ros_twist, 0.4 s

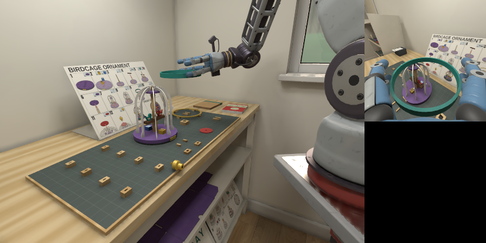R 595 -457 1052, 98 11 -15, 11 -99 0, 126, tips 19 -81 142, 18 80 143, -18 81 142, -18 -82 142. Base. Camera 641 311 1105, -4 -94 -33, -100 5 -2

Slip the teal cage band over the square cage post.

twist: {linear: {x: 0.188, y: 0.115, z: -0.026}, angular: {x: 0.01, y: -0.02, z: 0.06}}
gripper: {position: 0.126}
thumb: {thumb_x: 0.000, thumb_y: 0.000, thumb_z: 0.000}
index: {index_x: 0.000, index_y: 0.000, index_z: 0.000}
middle: {middle_x: 0.000, middle_y: 0.000, middle_z: 0.000}
ring: {ring_x: 0.000, ring_y: 0.000, ring_z: 0.000}
cmd_vel: {linear: {x: 0.000, y: 0.000}, angular: {z: 0.000}}
